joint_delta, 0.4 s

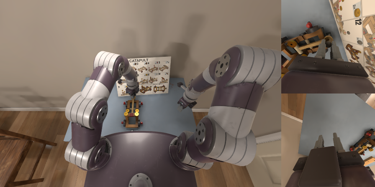R joints 15 1 36 120 -1 22 130, 316 -258 174, 0 0 -100, -58 82 0, 34. L joints -18 38 28 84 1 30 -102, 457 55 85, -1 0 -100, 86 -50 -1, 20. Torso joints 749. Base. Head 0 57. Camera 12 -1 811, 54 0 -84, 0 -100 0

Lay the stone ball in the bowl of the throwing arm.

L503508502495501494497480 B500500500
